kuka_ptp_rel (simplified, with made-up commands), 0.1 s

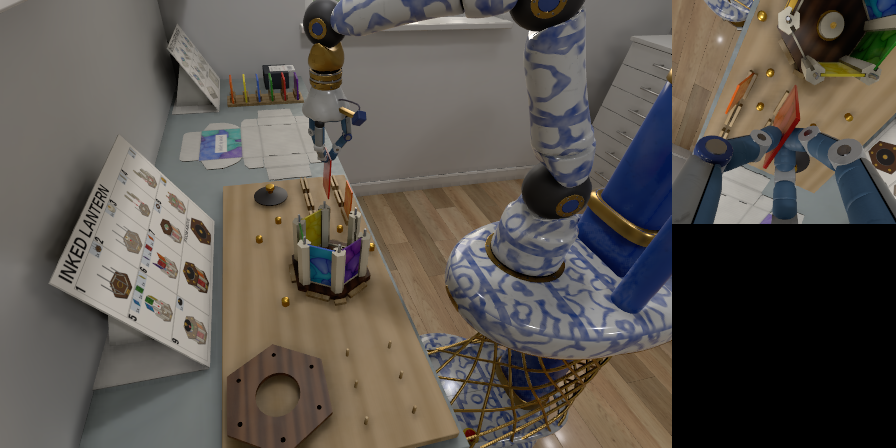R joints 8 17 -23 93 5 71 -33, 455 -207 244, -2 -3 -100, 100 3 -3, 0, tips 0 -10 146, 6 4 146, -5 4 146. Torso joints 494. Base. Camera 584 487 639, -17 -75 -64, -98 19 3

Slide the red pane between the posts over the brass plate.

PTP_REL {A1 -2.93, A2 -3.25, A3 0.86, A4 2.54, A5 -2.13, A6 0.58, A7 4.25}
GRIP(8.1)
